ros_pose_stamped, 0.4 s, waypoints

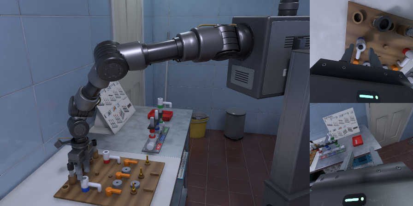R 605 -215 294, 66 67 -35, 71 -70 0, 48. L 243 750 91, 1 0 -100, 82 -58 1, 44. Camera -646 788 682, 88 -35 -33, -37 -93 -1
right_pose: {position: {x: 0.6046, y: -0.2147, z: 0.2945}, orientation: {x: -0.756, y: -0.317, z: -0.528, w: 0.219}}
right_gripper: {position: 0.0478}
left_pose: {position: {x: 0.2431, y: 0.7503, z: 0.0910}, orientation: {x: 0.889, y: 0.459, z: 0.005, w: 0.000}}
left_gripper: {position: 0.0442}

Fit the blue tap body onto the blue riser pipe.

right_pose: {position: {x: 0.6045, y: -0.2148, z: 0.2943}, orientation: {x: -0.756, y: -0.317, z: -0.528, w: 0.220}}
left_pose: {position: {x: 0.2414, y: 0.7496, z: 0.0395}, orientation: {x: 0.888, y: 0.459, z: 0.000, w: 0.000}}
